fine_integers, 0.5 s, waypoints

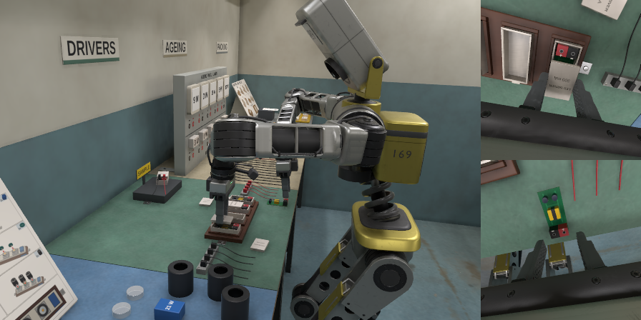R 237 -172 51, -14 0 -99, 0 -100 0, 47. L 397 110 63, 0 0 -100, 0 100 0, 39. Base. Camera 148 1097 545, 19 -94 -29, -98 -21 4
23695,-17207,5137,31334,33,-2134,4702,39685,10976,6282,19,31380,-32,3878,0,0,0

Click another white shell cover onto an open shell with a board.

23640,-17033,3828,31338,33,-2126,4702,39540,10936,5351,-112,31292,-24,2900,7,0,0
